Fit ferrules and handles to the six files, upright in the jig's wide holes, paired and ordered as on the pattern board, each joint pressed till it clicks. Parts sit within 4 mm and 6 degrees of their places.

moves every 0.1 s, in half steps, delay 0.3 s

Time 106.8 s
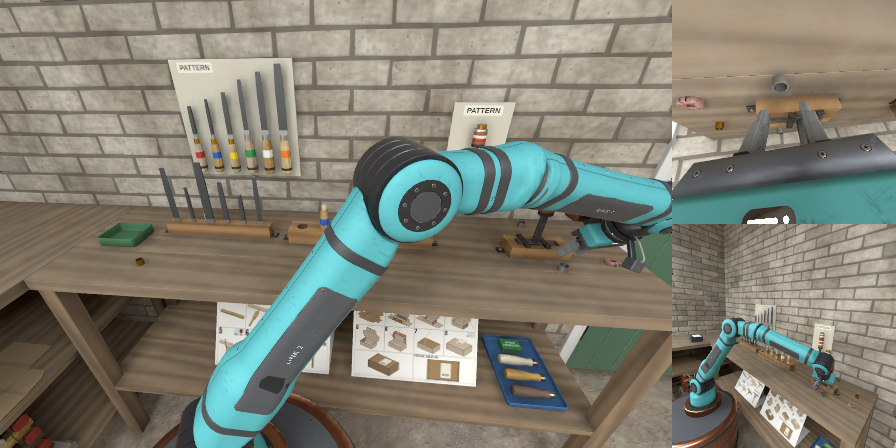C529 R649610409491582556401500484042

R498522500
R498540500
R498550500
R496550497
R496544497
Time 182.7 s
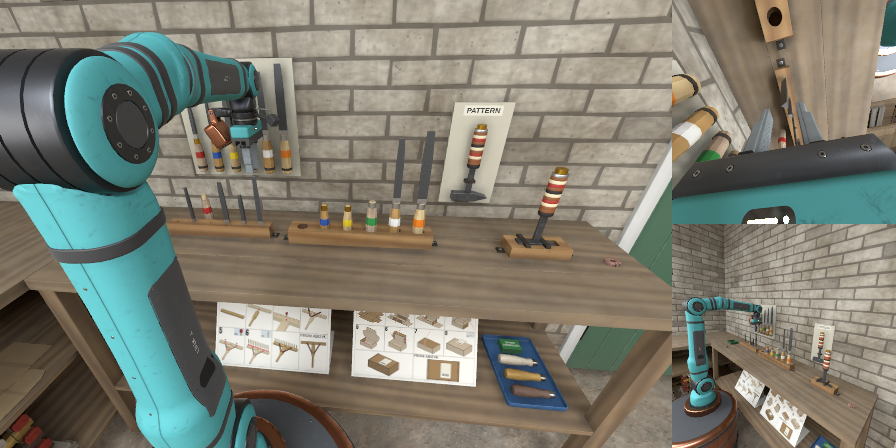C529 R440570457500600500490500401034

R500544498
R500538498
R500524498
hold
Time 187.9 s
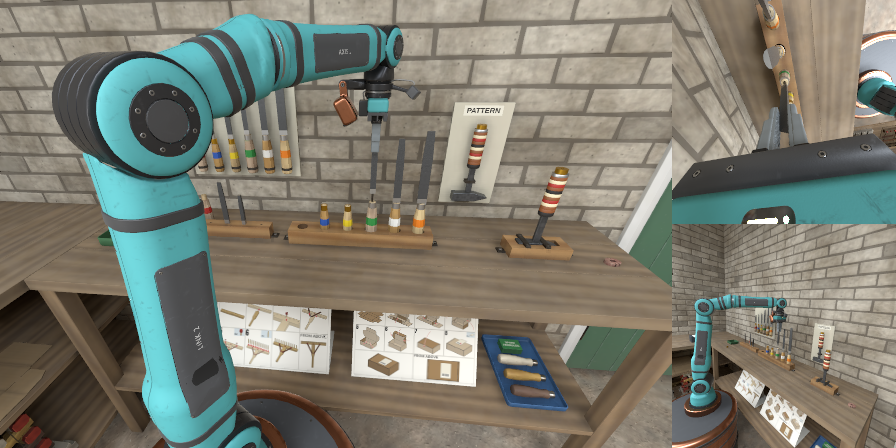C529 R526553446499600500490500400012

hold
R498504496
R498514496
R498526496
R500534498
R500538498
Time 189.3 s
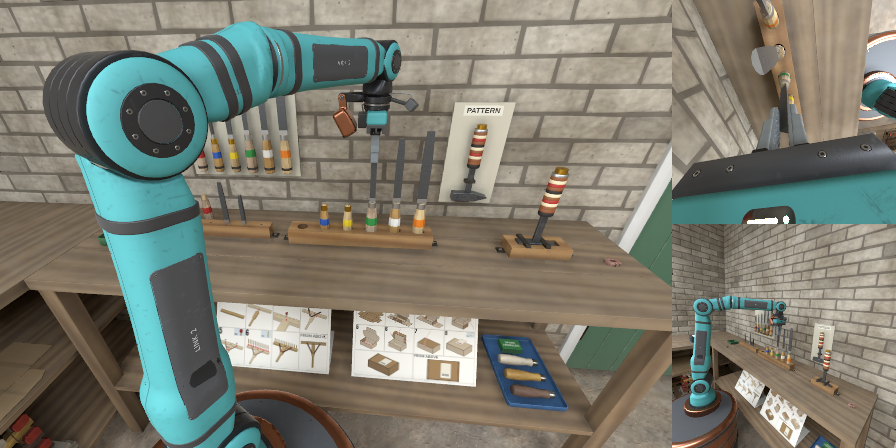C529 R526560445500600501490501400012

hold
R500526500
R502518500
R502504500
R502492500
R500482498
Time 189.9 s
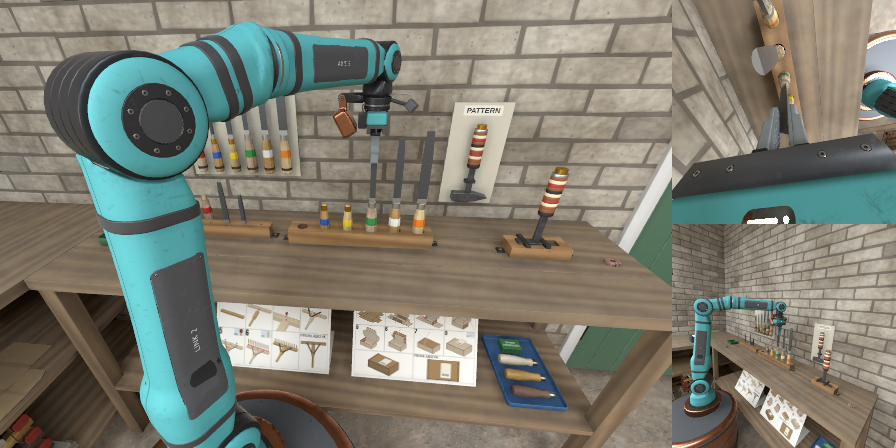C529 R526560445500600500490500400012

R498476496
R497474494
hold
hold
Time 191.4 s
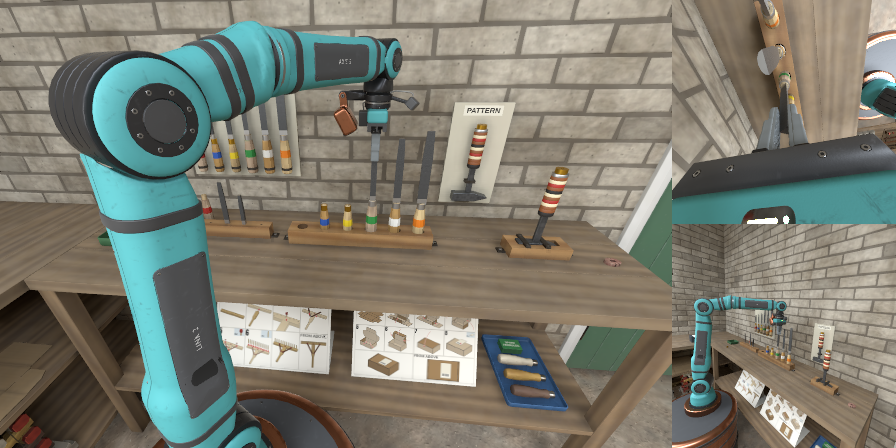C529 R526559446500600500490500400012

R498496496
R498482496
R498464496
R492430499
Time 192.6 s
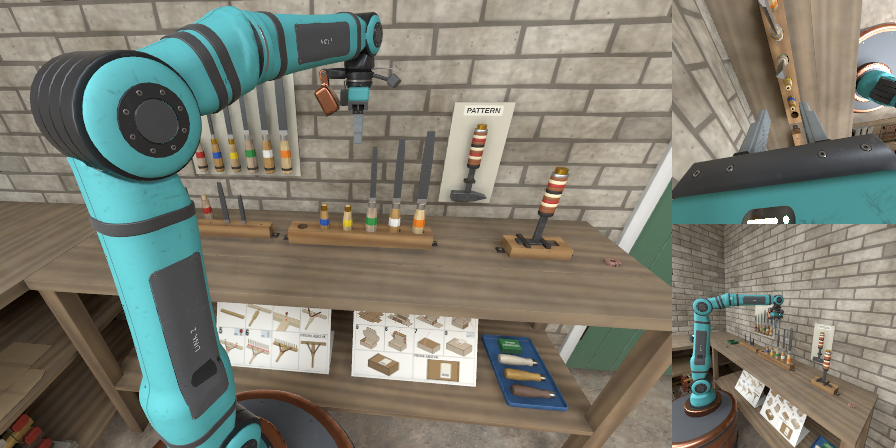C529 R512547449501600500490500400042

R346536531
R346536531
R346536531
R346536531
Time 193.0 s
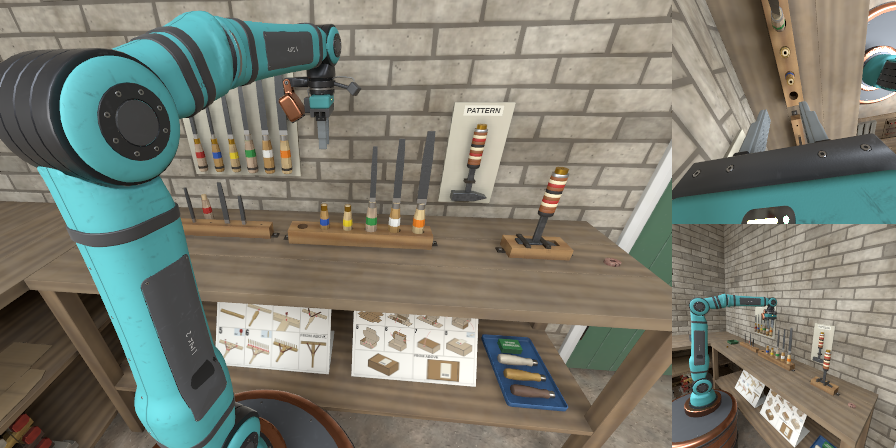C529 R490552454501600500490500400042

R346536531
R346538531
R346538531
R346536531
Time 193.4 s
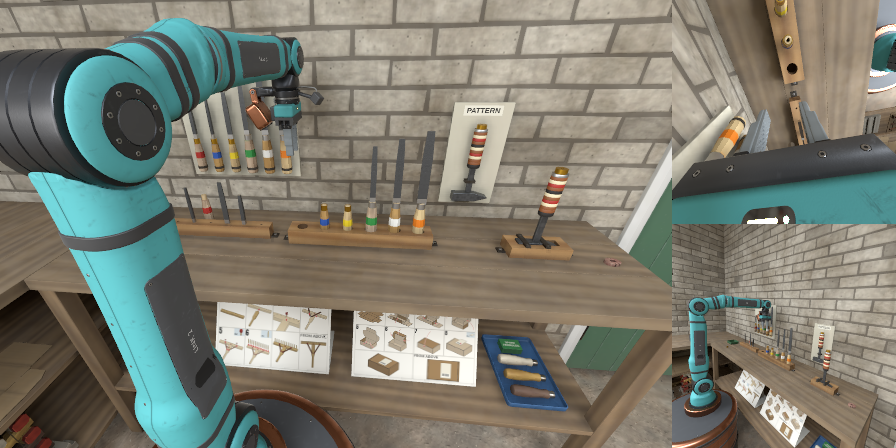C529 R467558459501600500490500400042

R346536531
R346536531
R346538531
R346538531
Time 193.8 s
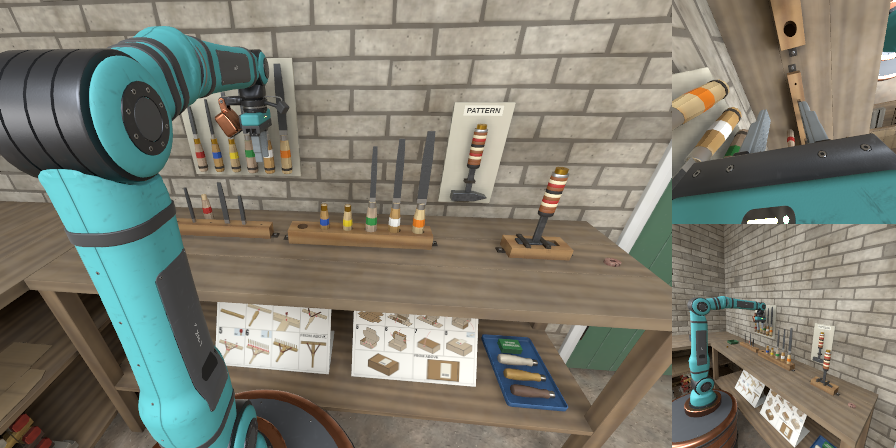C529 R444563464501600500490500400042

R346540531
R348544531
R352552530
R366568527
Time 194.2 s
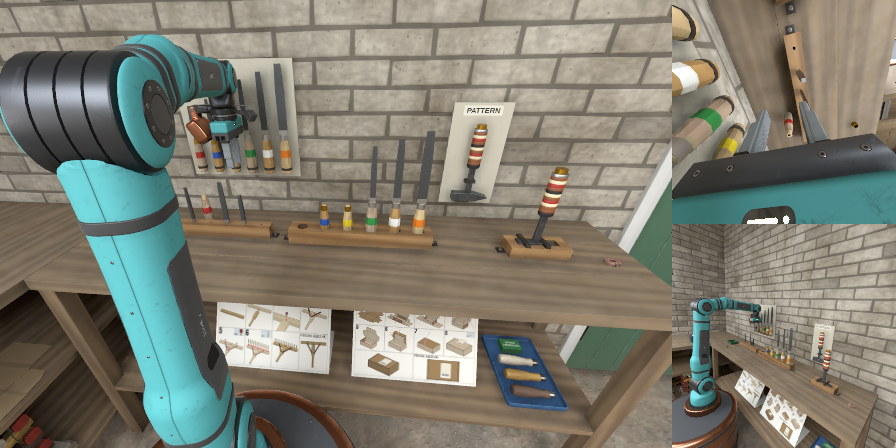C529 R421569469501600500490500400042

R384580523
R419578516
R451566511
R478542504
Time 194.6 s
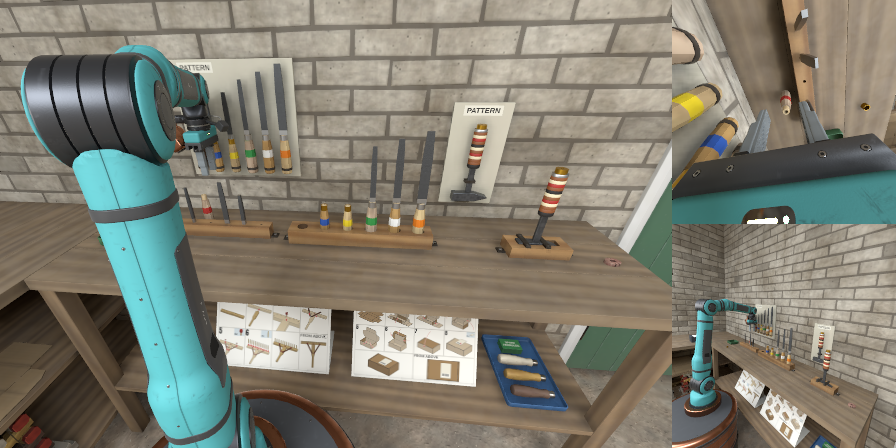C529 R399577474501600500490500400042

hold
hold
hold
hold
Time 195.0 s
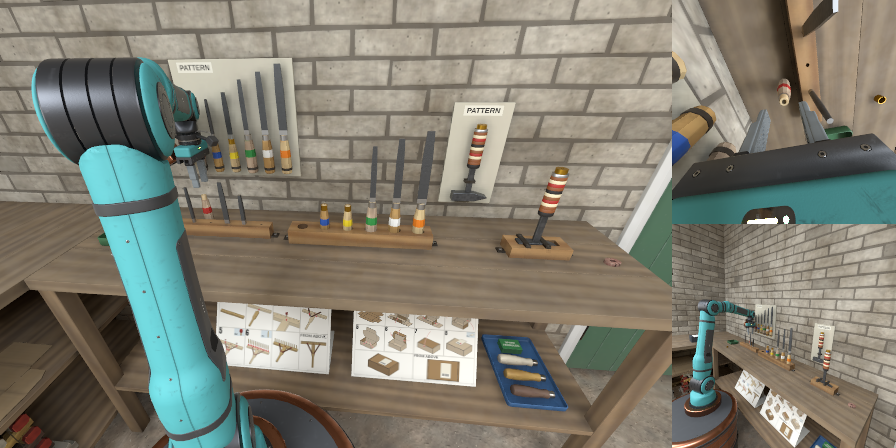C529 R391587476501600500490500400042

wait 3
R502498500
hold
hold
R502512498
R502526498
R502542498
R502550498
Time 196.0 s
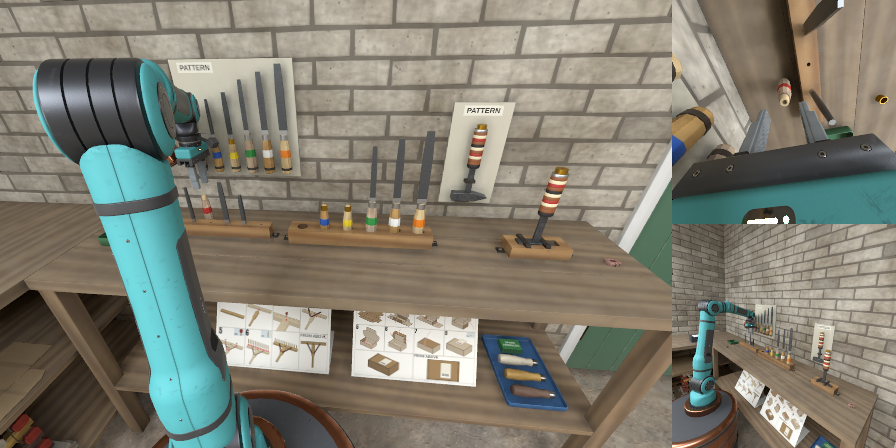C529 R391588476500600500490500400042

R502550498
R502544498
R502530498
hold
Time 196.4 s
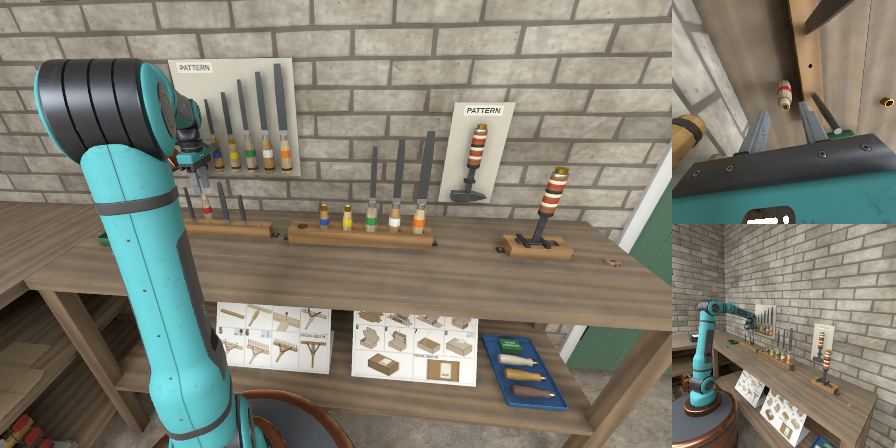C529 R391593476500600500490500400042

hold
R500500498500500502460
R500498498500500502460
R500498498500500500464
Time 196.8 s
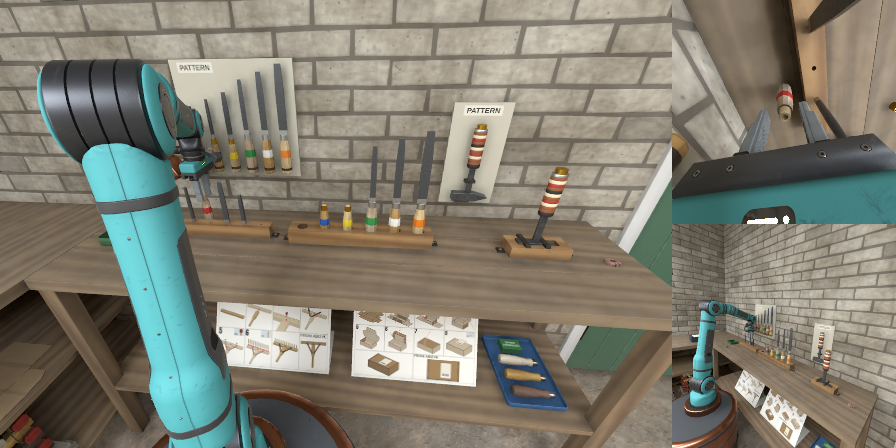C529 R391599476500600500490500400042

hold
hold
hold
hold
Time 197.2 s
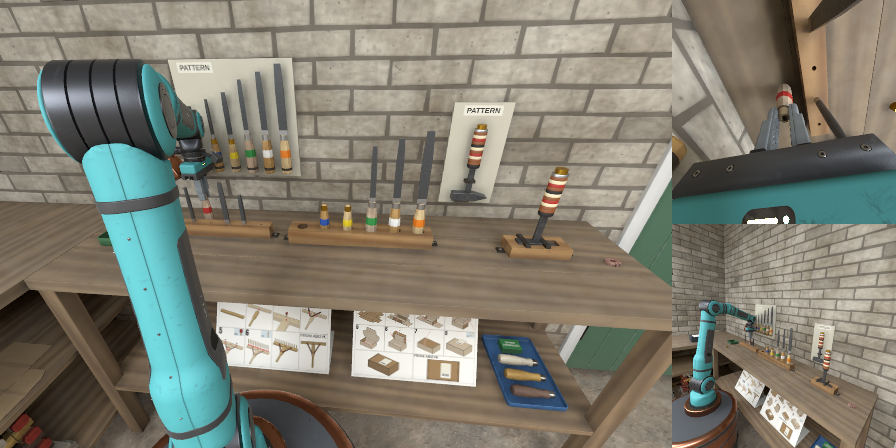C529 R391599476500600500490500400015

hold
R502482498
R504462498
R516428496
R531400493
R565392488502498500500
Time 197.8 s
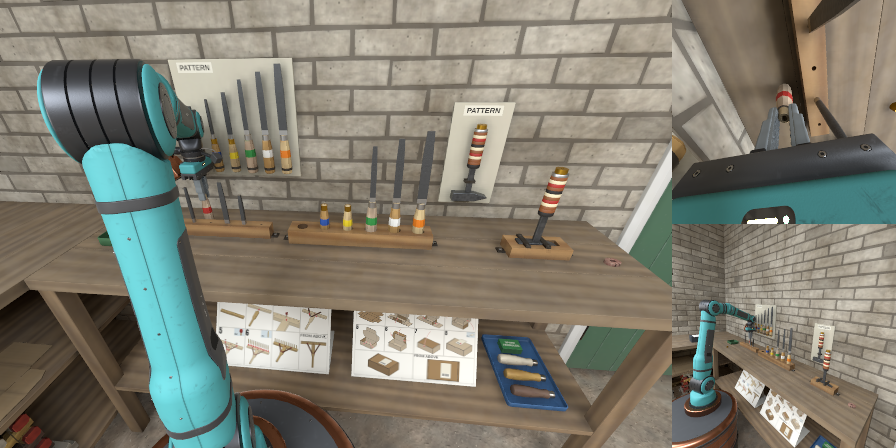C529 R391599476500600500490500400015

R597398481500496500500
R626418476500494500500
R642438471500494500500
R650454470500494500500
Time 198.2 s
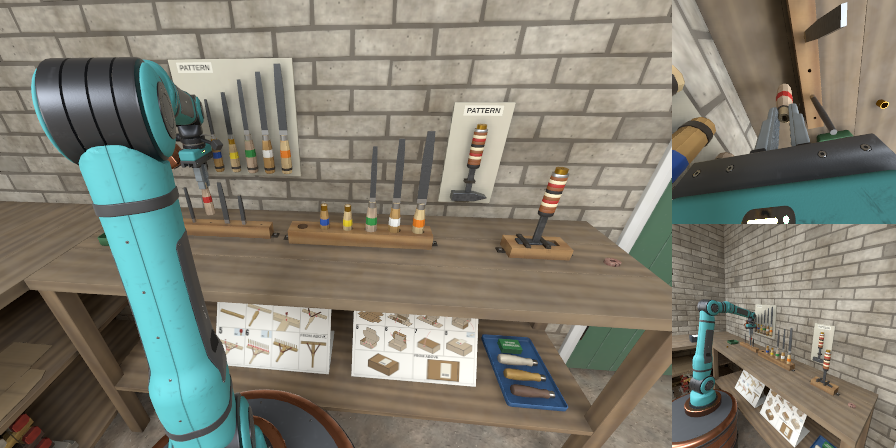C529 R395587475500600500491500400015

R654462469500492498500
R656470466500492498500
R658476463500492498500
R658488459500494498500
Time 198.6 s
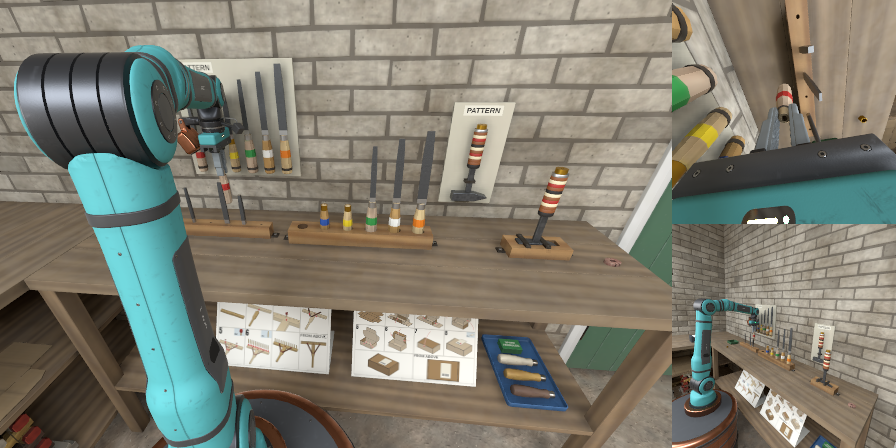C529 R414576472499600500494500400015

R657500453500494498500
R651516447500500498500
R647530440500506498500
R637542436500512498500
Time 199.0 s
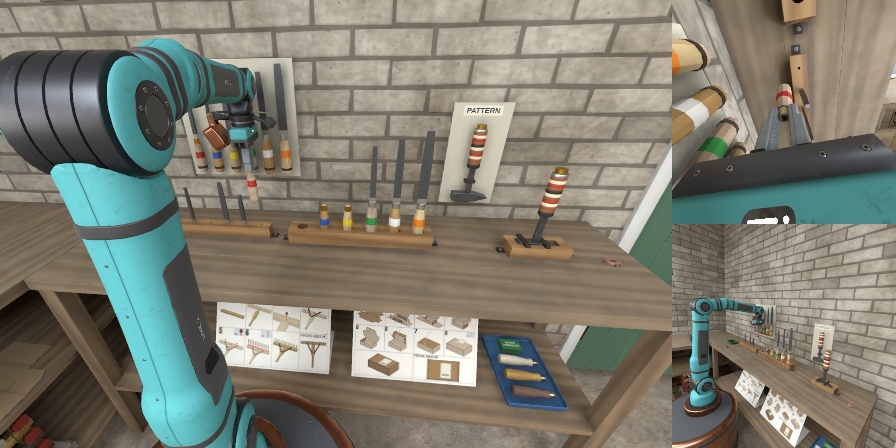C529 R438572467499600500498500400015

R625550434500514498500
R598548444500512498500
R570540456500510498500
R540524471
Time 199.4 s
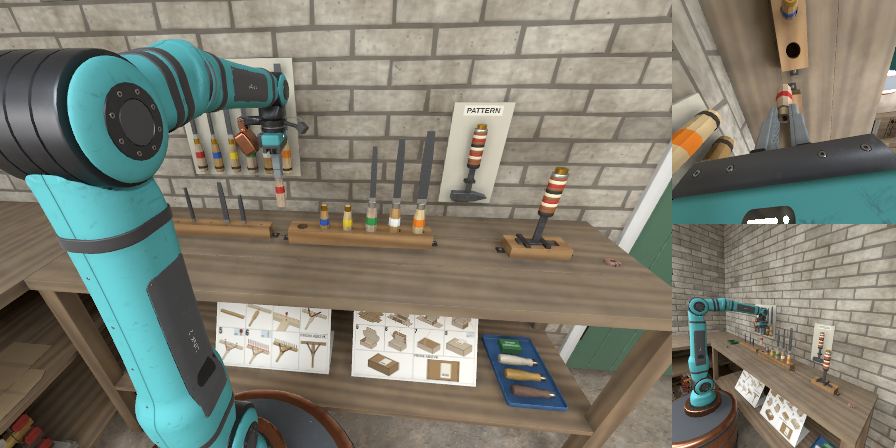C529 R460576459499600500496500400015

hold
R507504493
hold
hold
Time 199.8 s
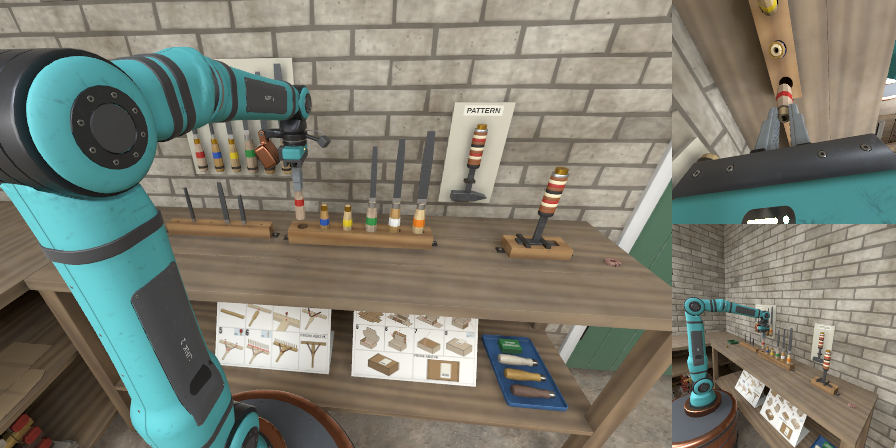C529 R473582452500600500491500400015

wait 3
R498496496
hold
hold
R496508496
R496518496
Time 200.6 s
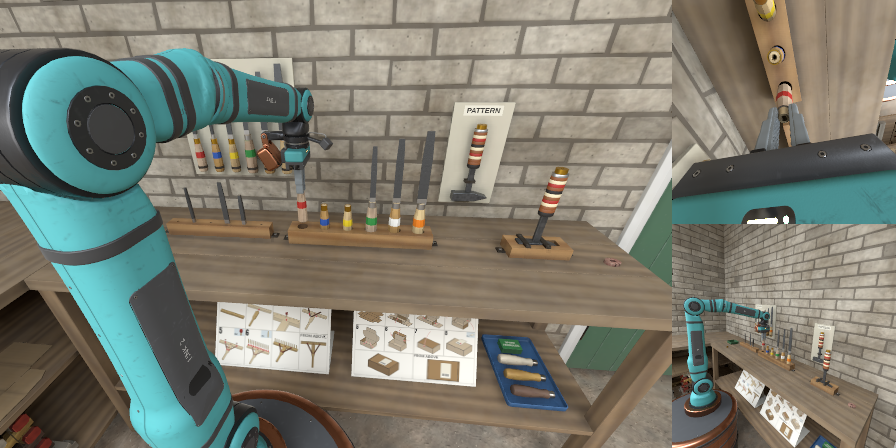C529 R474583451500600500490500400015

R496530496
R496538496
R498546498
R498552498
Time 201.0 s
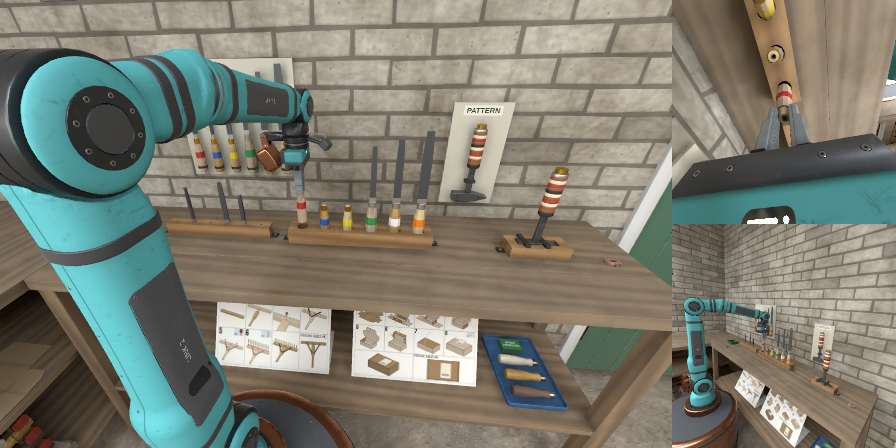C529 R474584451500600500490500400015

R500548498
R500542498
R500526498
R500514498500500500522
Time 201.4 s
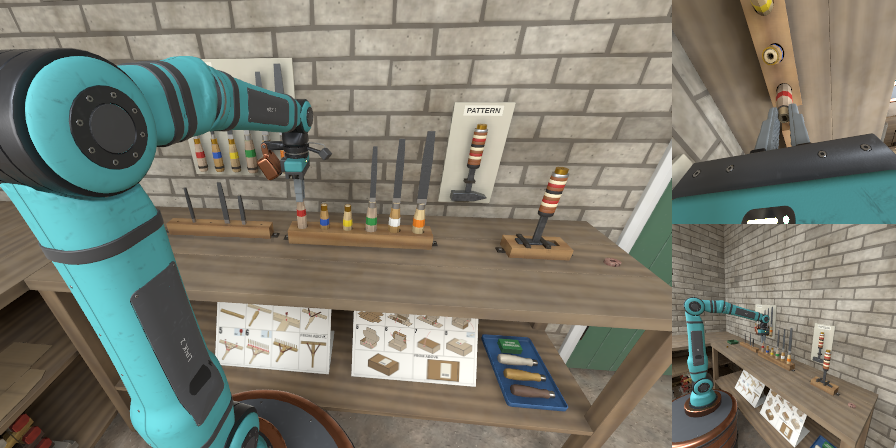C529 R474591451500600500490500400015

hold
hold
hold
hold
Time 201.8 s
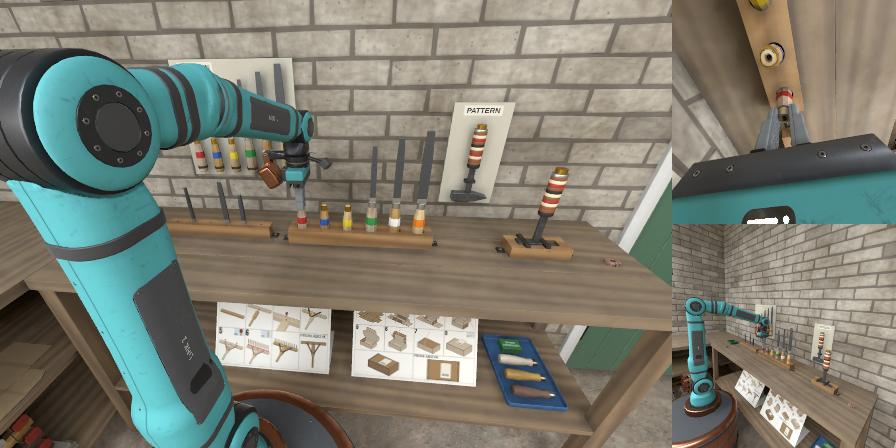C529 R474596451500600500490500400015

hold
hold
hold
hold
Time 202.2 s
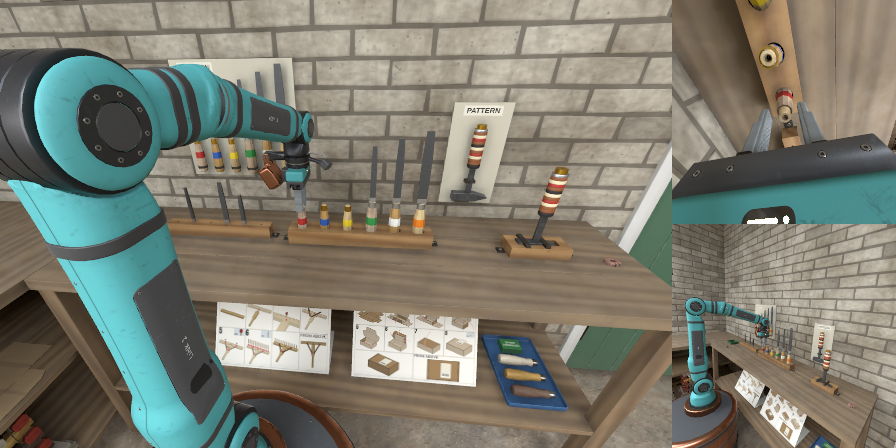C529 R474597451500600500490500400037

hold
hold
hold
hold
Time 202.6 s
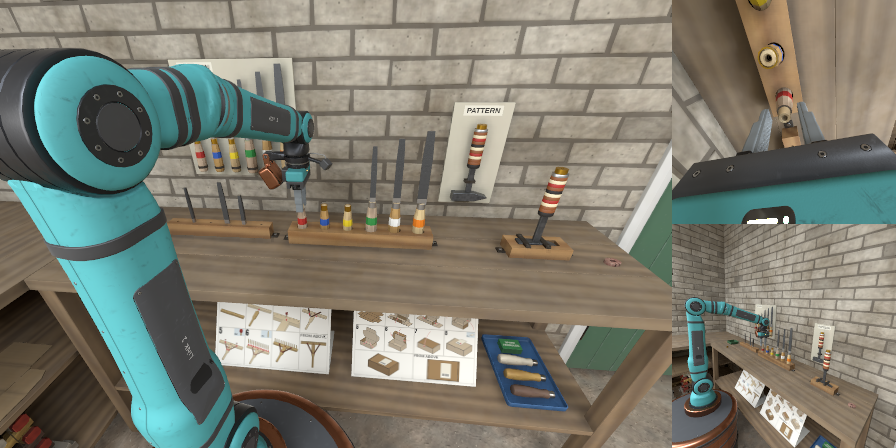C529 R474597451500600500490500400037

hold
R498484498
R494468497
R469452489
R438450480
R401468470
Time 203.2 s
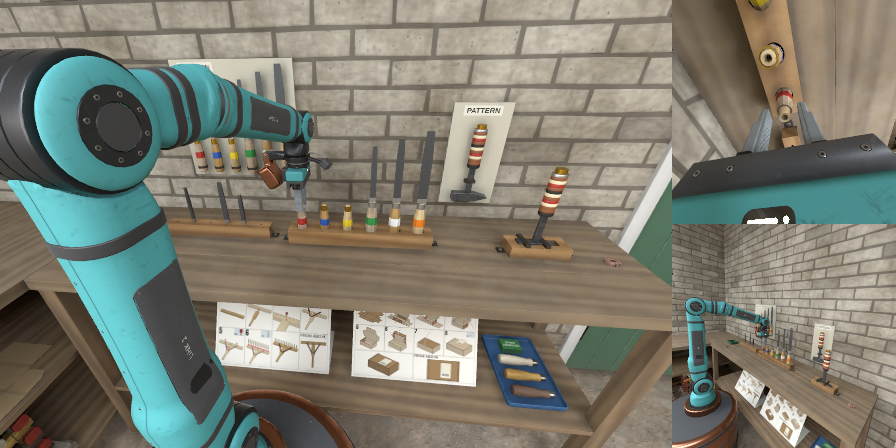C529 R474596451500600500490500400037

R374492462502500500505
R359514458
R353526456
R351528456
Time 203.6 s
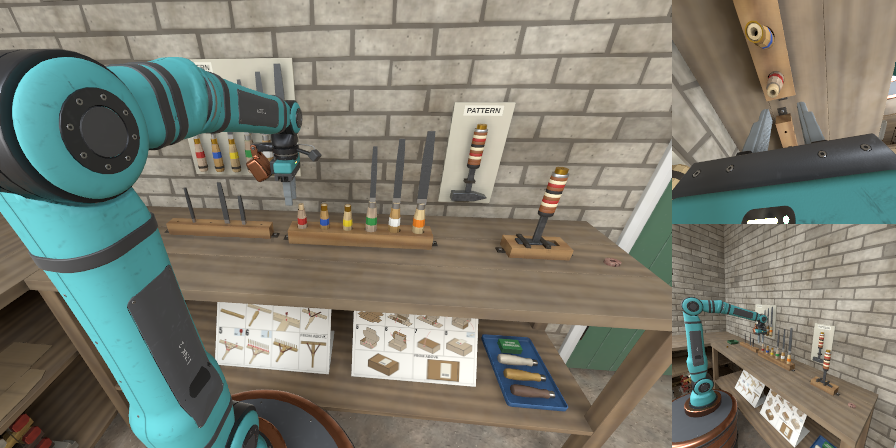C529 R465590448501600500490500400037

R349532457
R349532455
R349532455
R351532454
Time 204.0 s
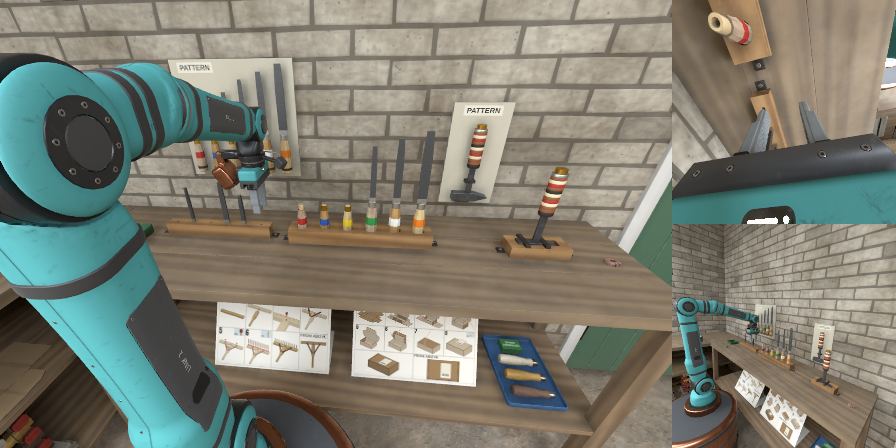C529 R443593442501600501490501400042

R351532456
R351532456
R349534457
R349532457
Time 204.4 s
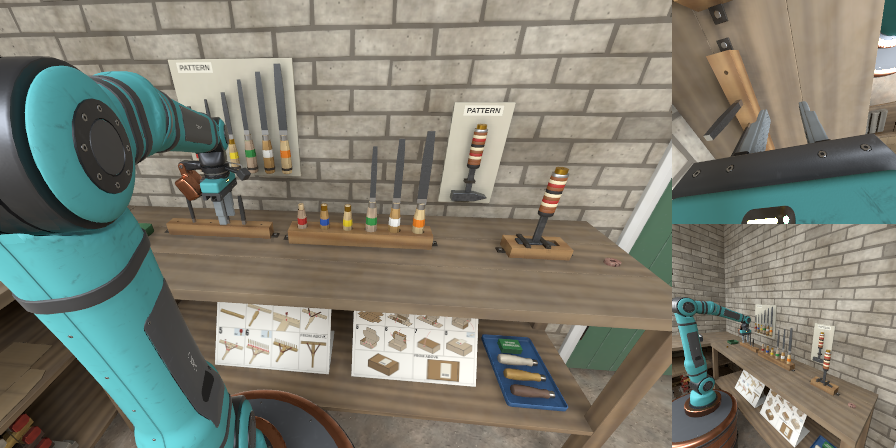C529 R420598436501600501490501400042

R349532455
R349532455
R351534456
R355534458
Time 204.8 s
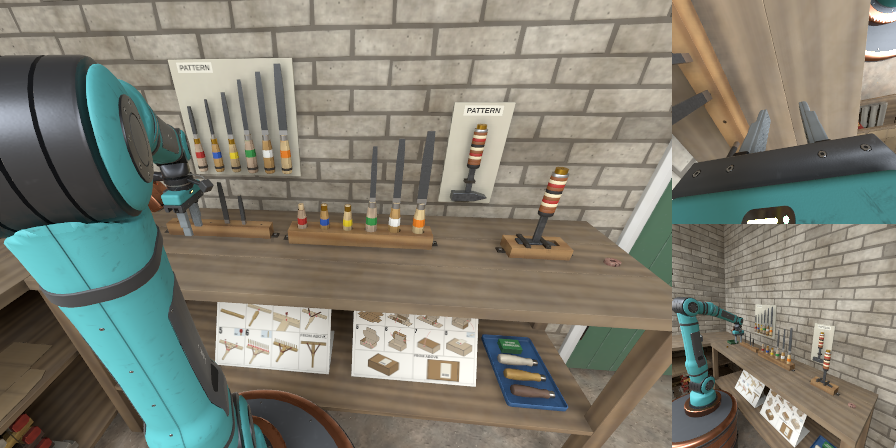C529 R397604429501600501490501400042

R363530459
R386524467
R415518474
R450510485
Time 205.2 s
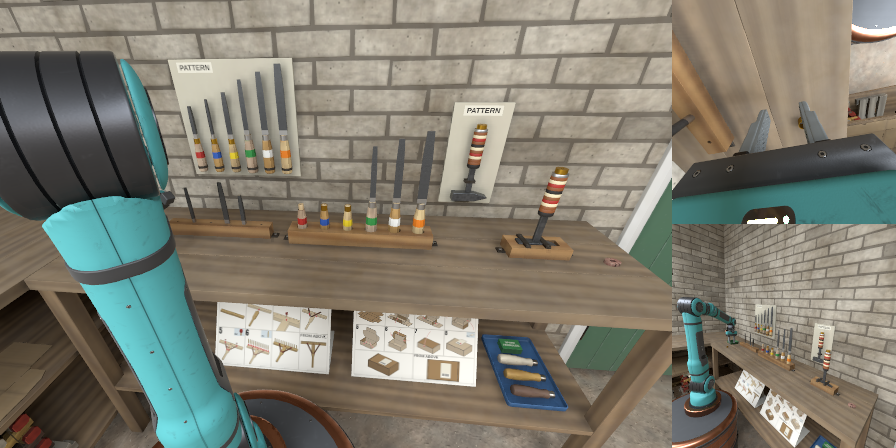C529 R375609423501600501490501400042

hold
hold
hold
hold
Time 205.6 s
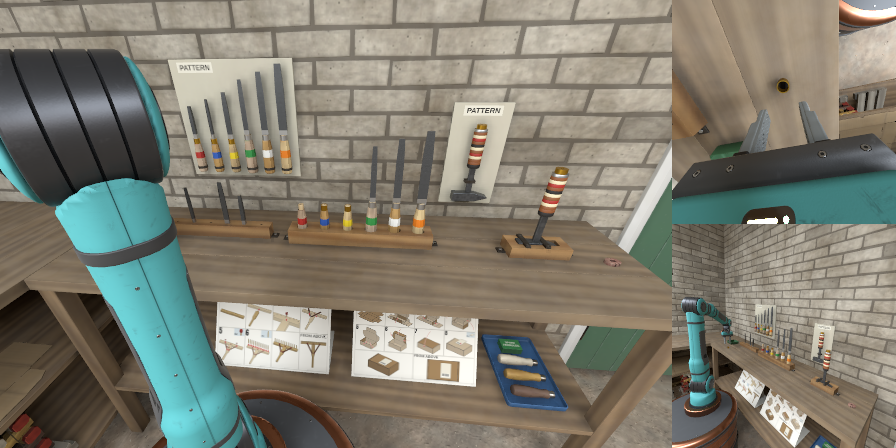C529 R362612419501600501490501400042

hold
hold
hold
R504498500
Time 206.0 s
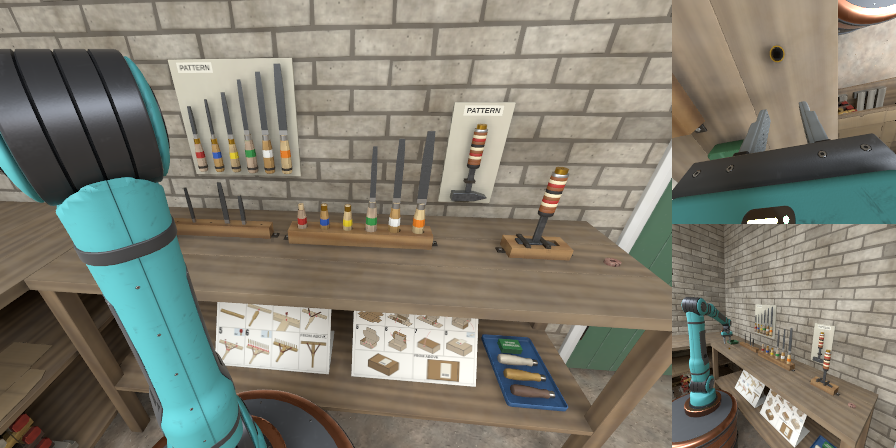C529 R361612419500600501490501400042

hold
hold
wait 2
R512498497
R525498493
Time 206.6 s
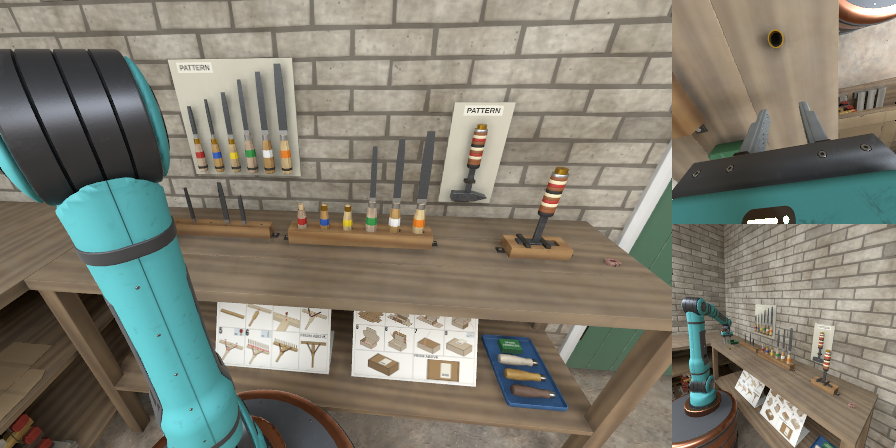C529 R362612419500600501490501400042

R551498489
R575498483
R594498479
R598498478
R585498482
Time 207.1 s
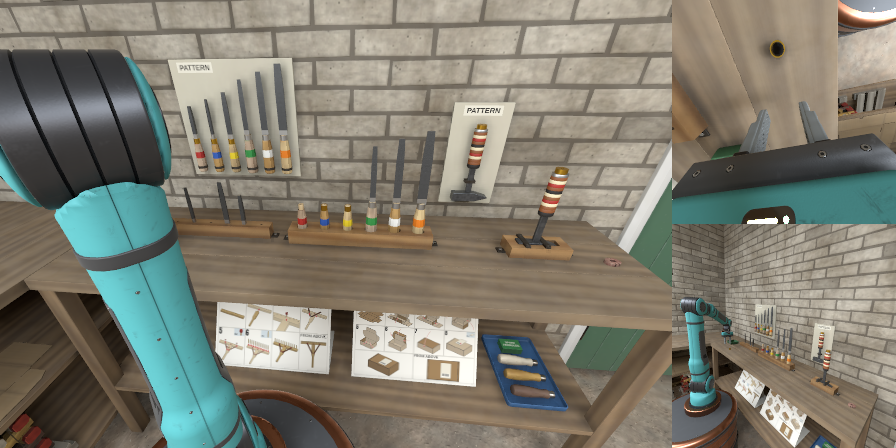C529 R364612419500600501490501400042

R563498486500500500500
R537498490
hold
R508498497
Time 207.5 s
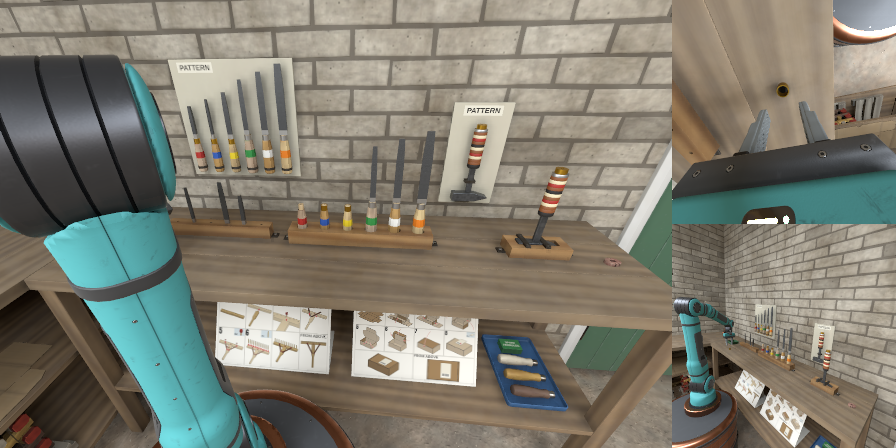C529 R380612416500600501490501400042

hold
hold
hold
R500510498
R500524500
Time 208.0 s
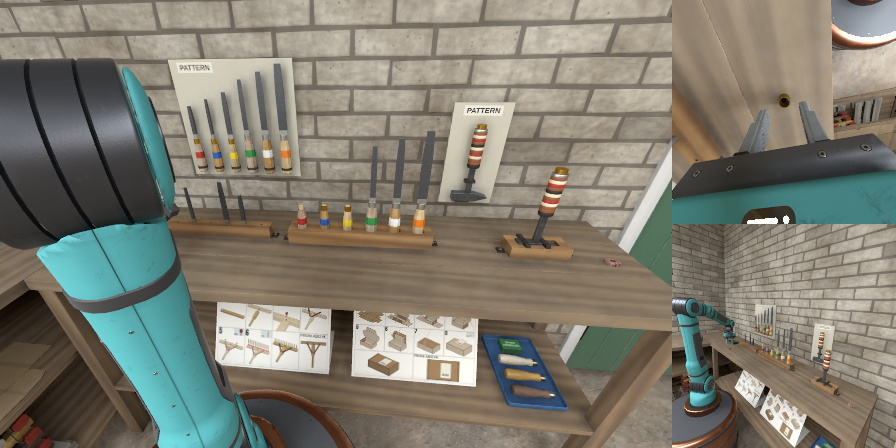C529 R383612415500600500490500400042

R500542500
R502552500
R502552498
R502544498
R502528498
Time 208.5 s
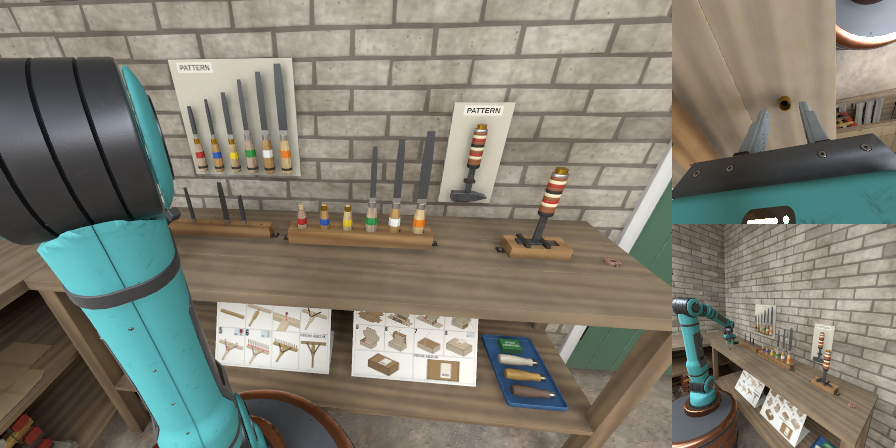C529 R383616415500600500490500400042

R500514498
hold
R500500498500500500460
R502500498500500500460
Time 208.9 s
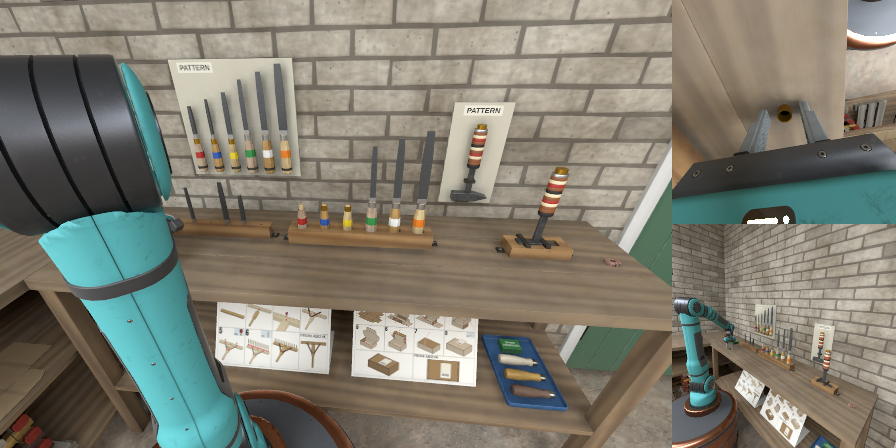C529 R383623415500600500490500400042

R502498498500500500460
hold
hold
hold
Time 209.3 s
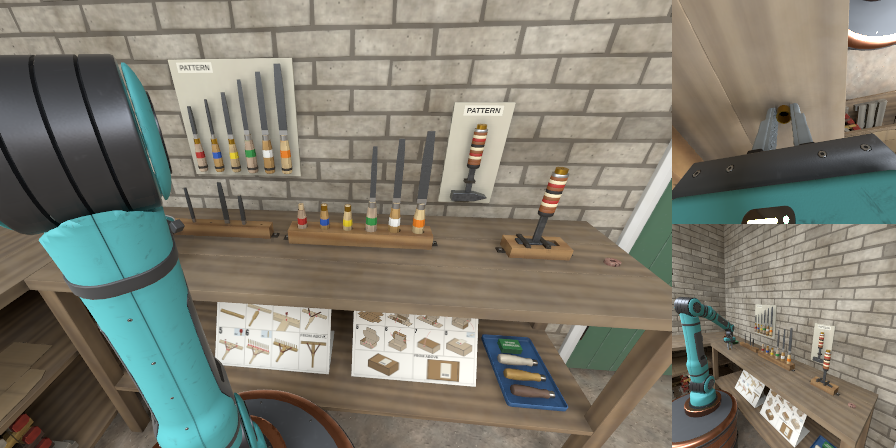C529 R383623415500600500490500400019

R500484500
R504468502
R521442508500502500500
R546422516
R577418529500506500500
R605426540500508500500
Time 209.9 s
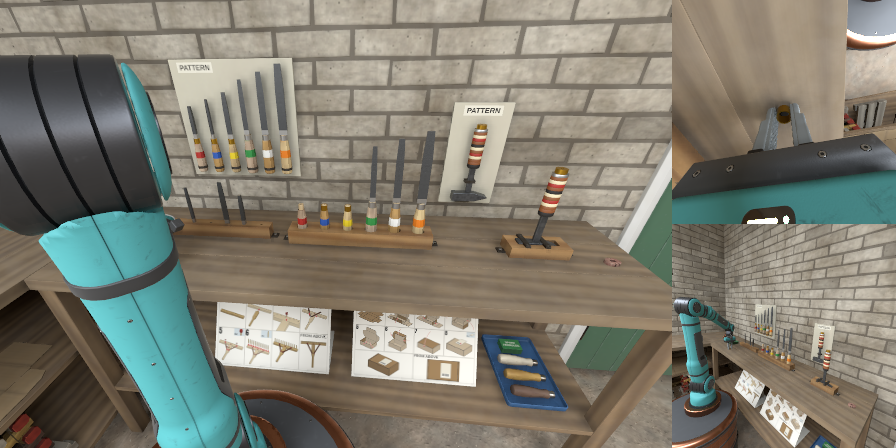C529 R383622415500600500490500400018

R624438547500510500500
R633444551500512498500
R638446552500512498500
R639448552500512498500
